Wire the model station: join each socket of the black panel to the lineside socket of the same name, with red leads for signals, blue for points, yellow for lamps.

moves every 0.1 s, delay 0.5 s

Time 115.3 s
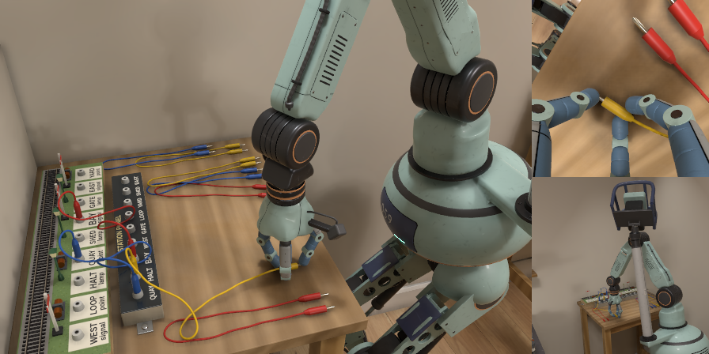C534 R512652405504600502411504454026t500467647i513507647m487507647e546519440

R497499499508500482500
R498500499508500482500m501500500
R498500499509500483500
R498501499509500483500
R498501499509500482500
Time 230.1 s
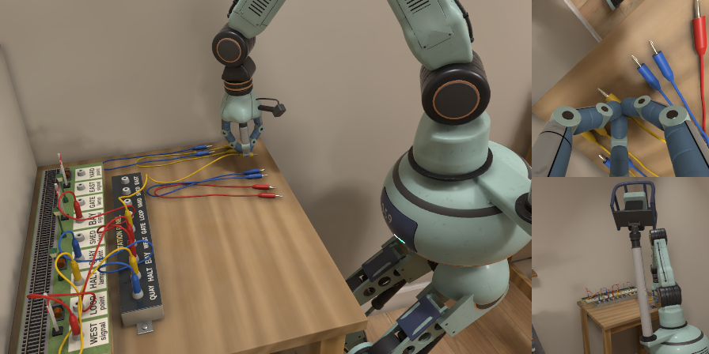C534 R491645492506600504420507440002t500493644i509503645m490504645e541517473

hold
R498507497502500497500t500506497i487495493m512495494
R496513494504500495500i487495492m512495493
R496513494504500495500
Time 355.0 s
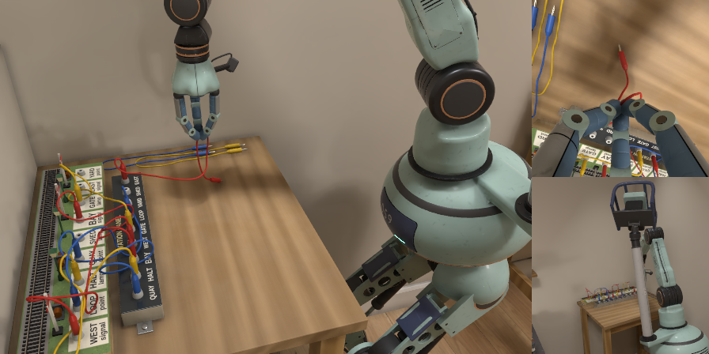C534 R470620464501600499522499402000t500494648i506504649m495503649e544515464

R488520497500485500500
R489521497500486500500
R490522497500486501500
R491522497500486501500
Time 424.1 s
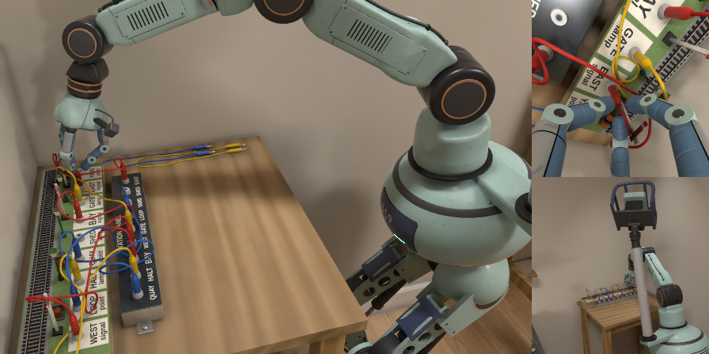C534 R409634456475596489411473464016t500484646i514508647m486508647e508551465

hold
hold
hold
hold
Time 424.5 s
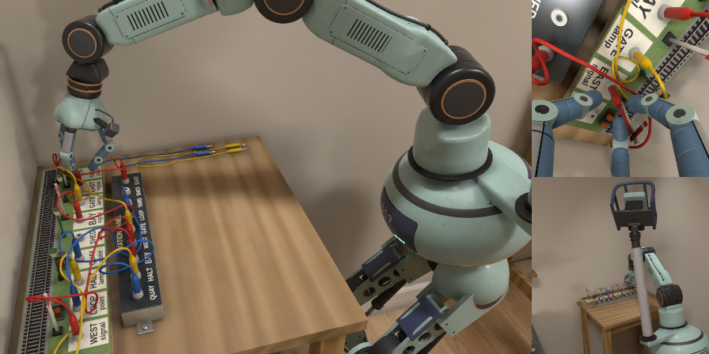C534 R409634455475596489411473464028t500468647i515509647m485509647e509551465

hold
R499486500
R500472501
R510469510501500499500
R523475520502500497500
R532483526502500496500
R535493528502501495500
R537498530503501494500
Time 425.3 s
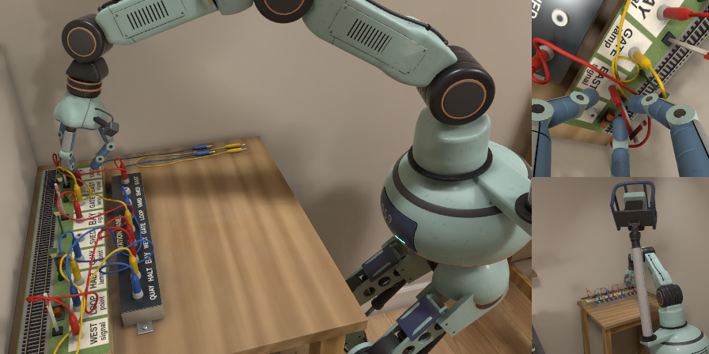C534 R409633455475596489411473464029t500466646i515509647m485509647e509550465

R537501530503500494500
R537504530503501494500
R537508530503501493500
R535513528503500493500
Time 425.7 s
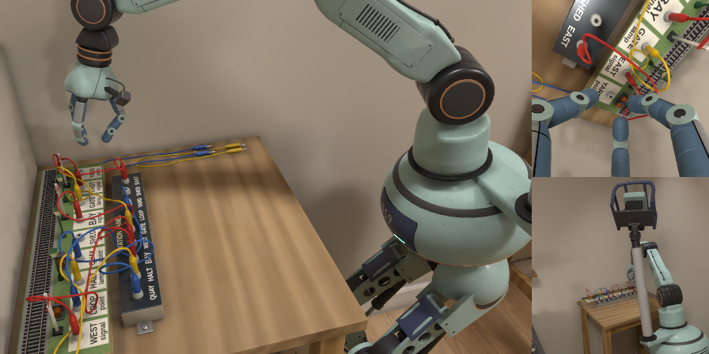C534 R417621463478597491410476464029t500466646i515509647m485509647e516540467

R535518529503501494500
R534521528503501494500
R531524525503501494500
R529526523503501494500
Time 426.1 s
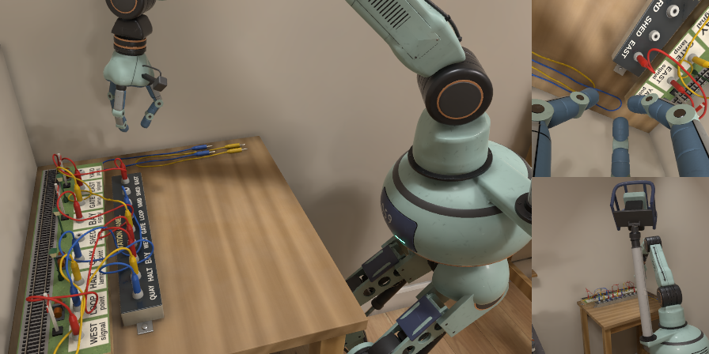C534 R434621477485599496408485464029t500466646i515509647m485509647e524530471

R526524521503500495500
R521520517502500496500
R516516513502501496500
R509509508
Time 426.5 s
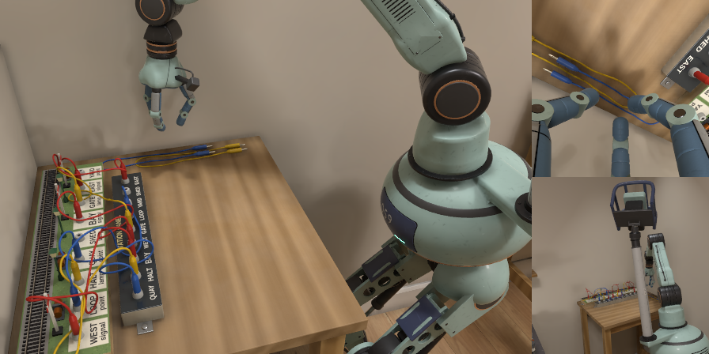C534 R449628489494600500407494465029t500466646i515509647m485509647e529526474

hold
hold
hold
R487502496502501495500
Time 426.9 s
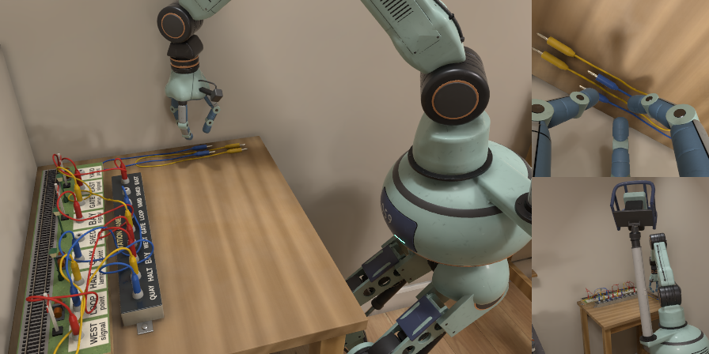C534 R461638499501600503406502465029t500466646i515509647m485509647e529526477

R475506492503502490500
R468509491504503487500
R467510490504504486500
R470511491504503488500
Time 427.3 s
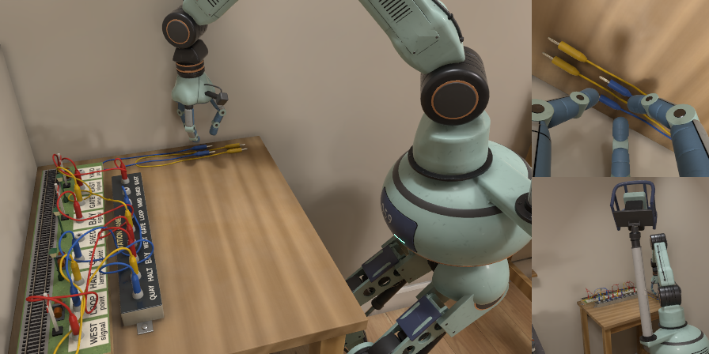C534 R463641501503600505406505466029t500466646i515509647m485509647e528527478

R475513493503502491500
R482514494502501495500
R489514497
R495511498
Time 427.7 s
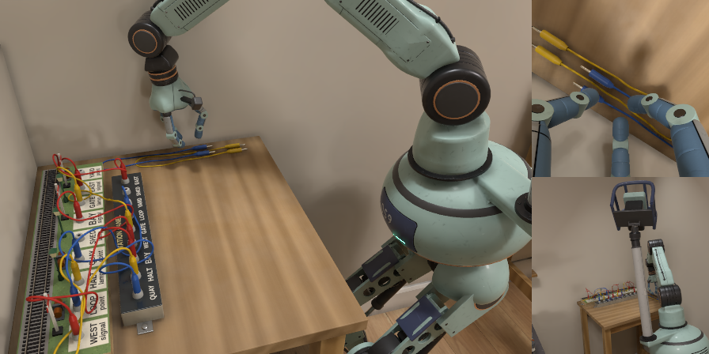C534 R455642498516598508407518469029t500466646i515509647m485509647e518537477

R498510499
R500508500
R501505501
R506503502
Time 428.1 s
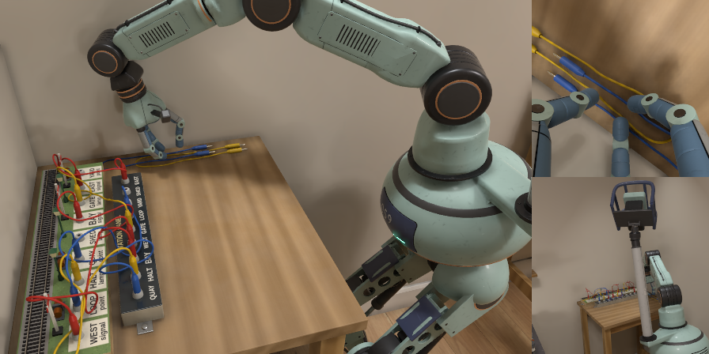C534 R444648495531594512409533473029t500466646i515509647m485509647e505557476

R512503503i501501501
R517503505i503502502m498501500
R520502506i505502503m497501501
R521502507i506503503m496501501
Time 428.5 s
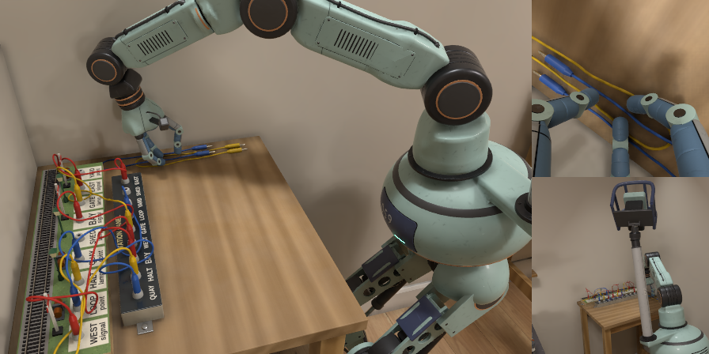C534 R443652494530595512409533473029t500466646i514508646m485508647e504561476

R521503507i508502504m496501502
R521503507
R520503507
R518503506
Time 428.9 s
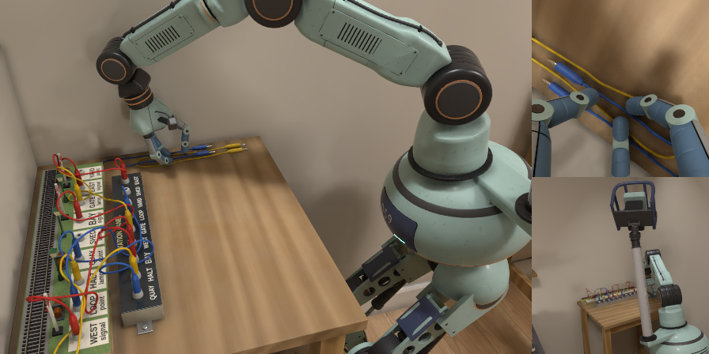C534 R448652496530595512409532473027t500466646i513508645m486508646e506556476

R515504504
R512504504
R510504503i501500500m503499499
R507504502m505499498
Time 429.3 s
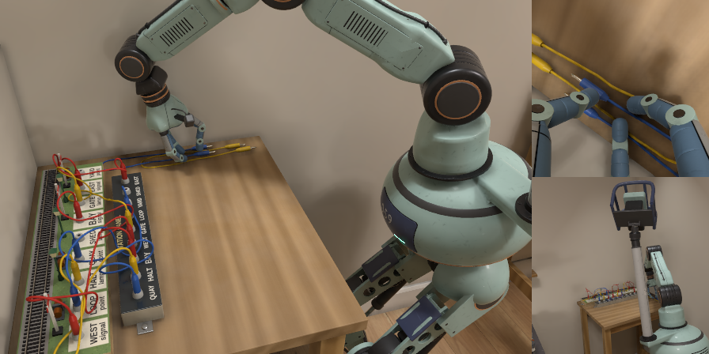C534 R456652498529595512409532473030t500466646i514508646m483509647e510548477

Rm506498498
Ri503502500m505499498
R501502501i504503502m501500500
Ri506505503m498501501
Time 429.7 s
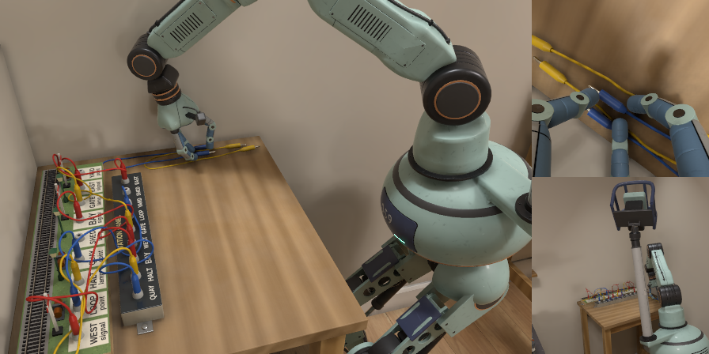C534 R461652500529595512409532473031t500466646i515508647m483509647e513544478

Rm497501501
Ri505505503m497501501
Ri504504503m495501501
Ri503504503m494502502
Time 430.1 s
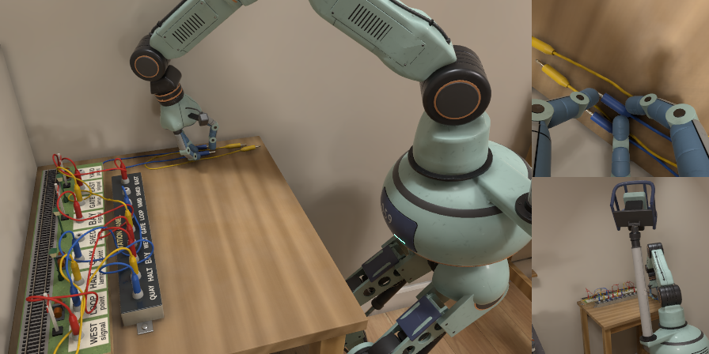C534 R462652500530595512409532473026t500466646i513507645m489507645e513544478

Rm493502503
R501502500500500501500i500502501m499500501
R502502501498500507500i501502501
R503503501496500513500i502503501
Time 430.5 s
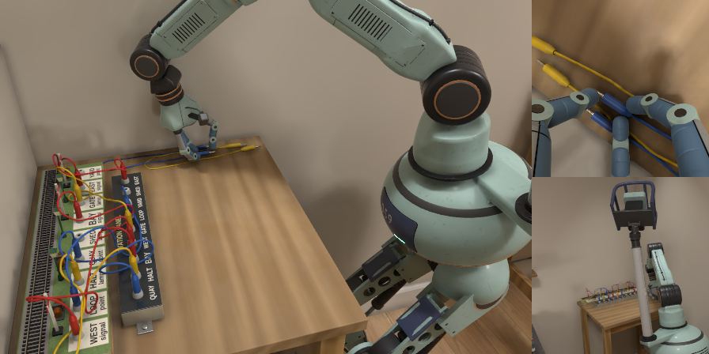C534 R462652500530595512409532473028t500466646i514508645m487508646e513544478

R503502501496500515500
R503502501496500513500
R502502501496499511500
R501501501497499508500
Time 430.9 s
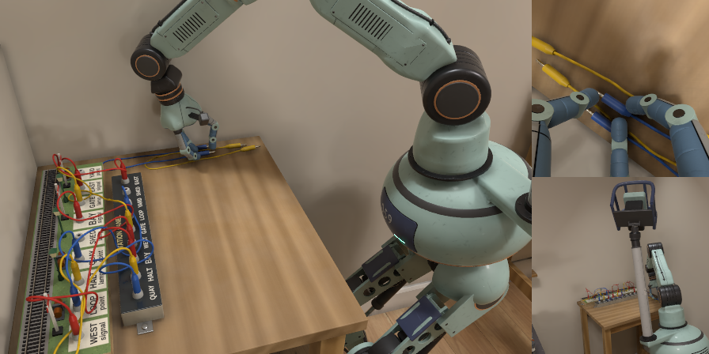C534 R462652500529595512409532473029t500466646i513508646m484508647e514543478

R501502501499500505500i501500501
hold
R500503500
hold
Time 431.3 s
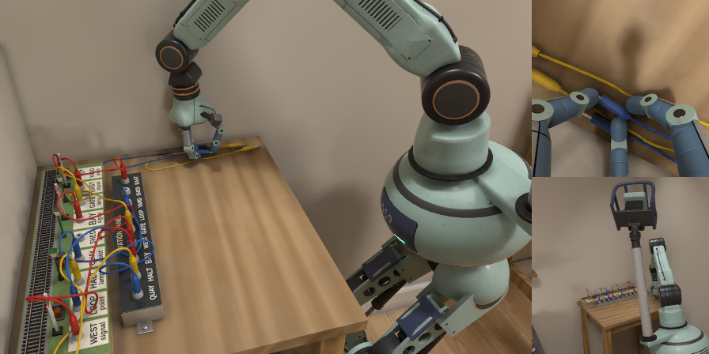C534 R463652501508599506405510472028t500466646i514508646m484507646e520535478

hold
hold
R500502500
hold
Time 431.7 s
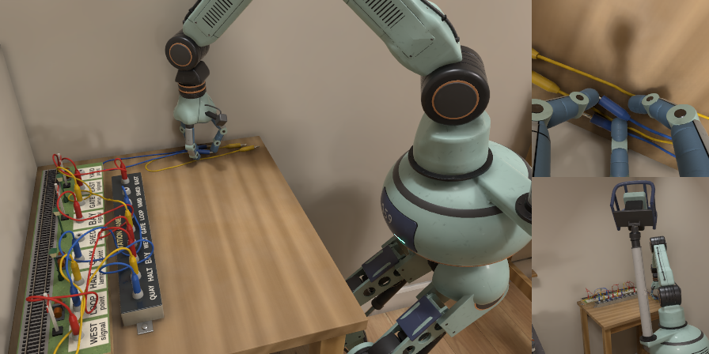C534 R463652501503600505404504471030t500466646i515509647m484508647e523532479

hold
Ri499499500m502500500
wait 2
Ri499499500
Ri499499500m501500500
Rm501500500
Ri499499500
Ri499499500m501499500
hold
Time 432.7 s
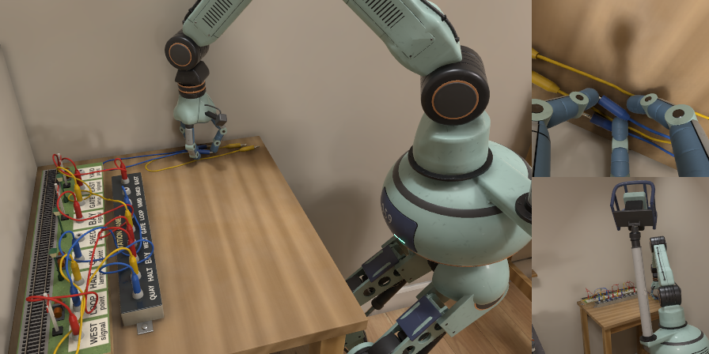C534 R463652501503600505404504471028t500466646i514508647m486508647e523532479

Ri499500500m501499500
Ri498500500
Rm501499500
R500502500500500499500i499499500
R499501499501500493500i499499500m501500500
R498500499504500486500
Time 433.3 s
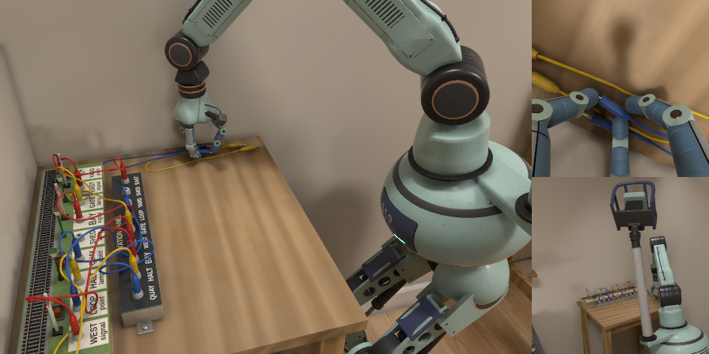C534 R463652501503600505404504471027t500466646i513507647m487508647e523532479

R497499500505501482500m502500500
R498500500506501481500
R498500500506501481500
R498500499505501481500
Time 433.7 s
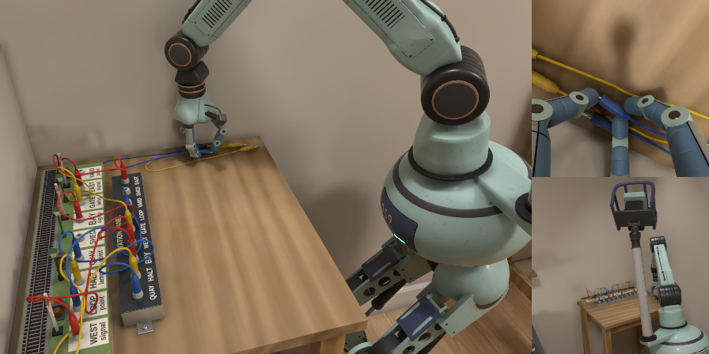C534 R463652501503600505404505471025t500466646i511507647m487507647e523532479

R498501499505500482500i498499499
R498501499506500481500m502500499
R498501499506501481500
R499502499505501483500
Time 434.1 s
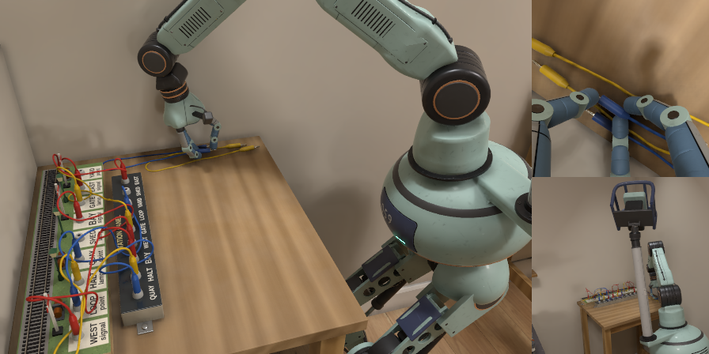C534 R463652501528595511408530473024t500466646i511506647m488507647e515542478

R500501500503500490500
R500501500501500496500
R500500500
hold
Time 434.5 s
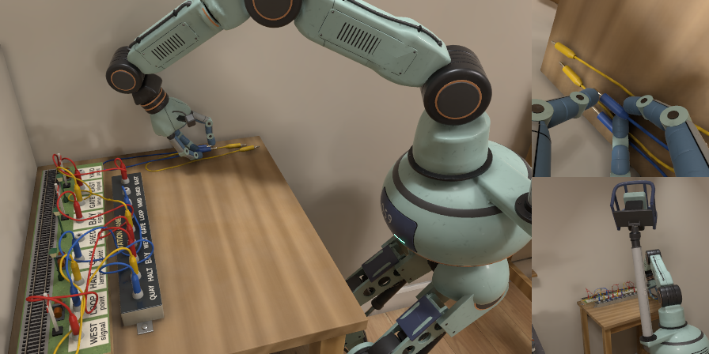C534 R463651501554582519421557478024t500466646i511506647m488507648e505559477

Rt500505500m501499499
hold
hold
Rt500505500i499500500
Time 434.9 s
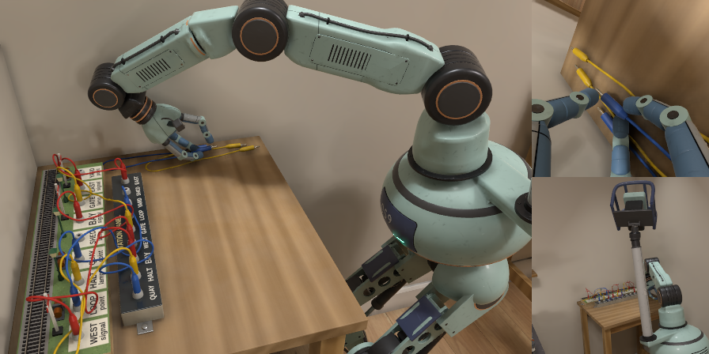C534 R463651500566571522431570482024t500466646i511506647m489507647e500572477

Rt500505500
hold
Rt500505500
Rt500505500
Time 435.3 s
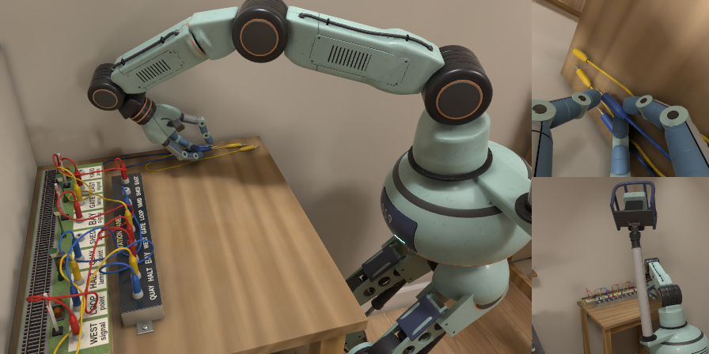C534 R463651500566571522431570481021t500470646i511506647m489507647e500572477

hold
Rt500505500
Rt500505500
hold
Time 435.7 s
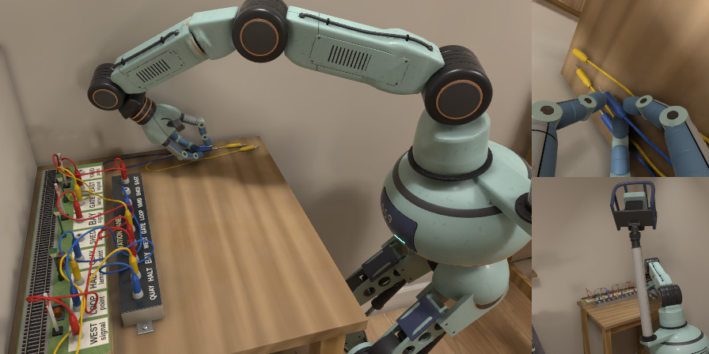C534 R463651500566571522431570481017t500475646i511506647m489506647e500572477

Rt500505500
Rt500505500
Rt500505500
Rt500501499i496498498m503498499
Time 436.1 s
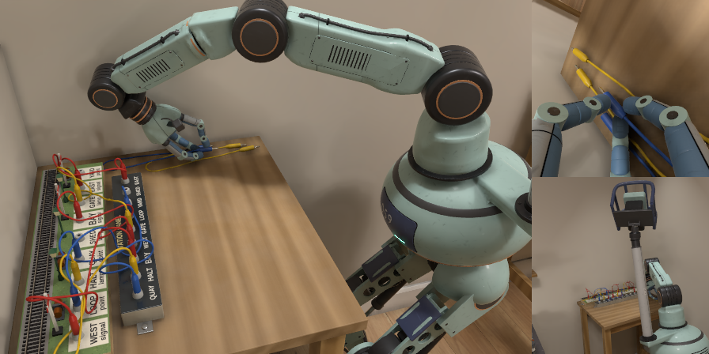C534 R463651500566571522431570481014t500480646i511506647m489506646e500572477

Rt500504497i491494495m508495496
Rt500508495i486492491m513492492
Rt500510495i486492492m514492492
R501499501499500504500m513493492
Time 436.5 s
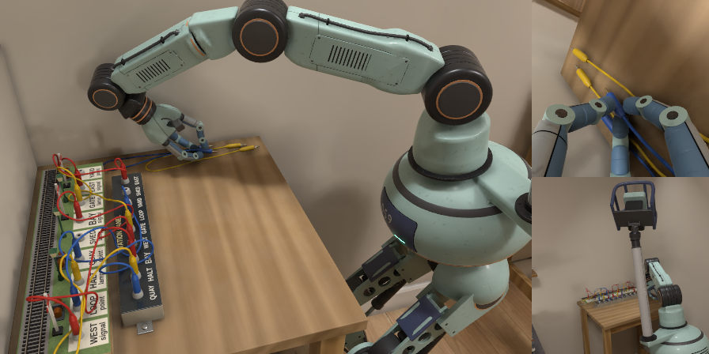C534 R463651500566571522431570481010t500485647i511506647m489506646e500572477

R501499501498499508500
R502498500497499511500i487494492
R503497500496500512500
R504496501496500514500
